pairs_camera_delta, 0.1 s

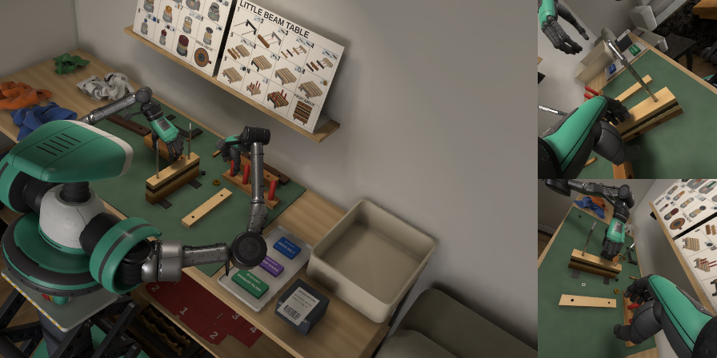R -120 -46 1730, -14 73 67, -43 -65 62, 52, tips 15 13 124, 21 80 125, 4 80 125, -13 81 122, -27 83 110. L -367 -86 1912, -13 72 68, -81 -47 35, 53, tips 15 -13 125, 21 -81 126, 4 -81 125, -13 -81 122, -28 -84 109. Base. Camera 2232, 14 -73 -67

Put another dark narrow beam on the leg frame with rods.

R: position x=+0 y=+0 z=+0 grip=+1 thumb thumb_x=+0 thumb_y=+1 thumb_z=+0 index index_x=+0 index_y=+0 index_z=+0 middle middle_x=+0 middle_y=+0 middle_z=+0 ring ring_x=+0 ring_y=+0 ring_z=+0 little little_x=+0 little_y=+0 little_z=+0 | L: position x=-37 y=-38 z=+35 rotation rx=+1.7 ry=-10.9 rz=-9.4 thumb thumb_x=+0 thumb_y=+0 thumb_z=+0 index index_x=+0 index_y=+0 index_z=+0 ring ring_x=+0 ring_y=+1 ring_z=+0 little little_x=+0 little_y=+1 little_z=+0 | base forward=+0 left=+0 turn_left=+0.0
